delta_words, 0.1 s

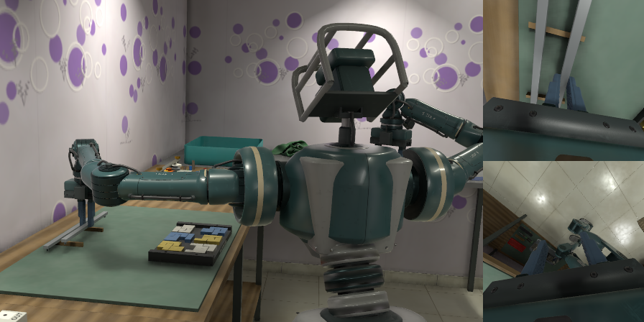R 450 278 1581, 0 100 -1, 77 0 -64, 57. L -427 442 1478, 0 100 1, 99 0 -14, 13. Base. Camera 499, 1 17 99, 100 -3 0

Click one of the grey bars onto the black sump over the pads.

L right 19 up 10 near 3 close 13 B500500500
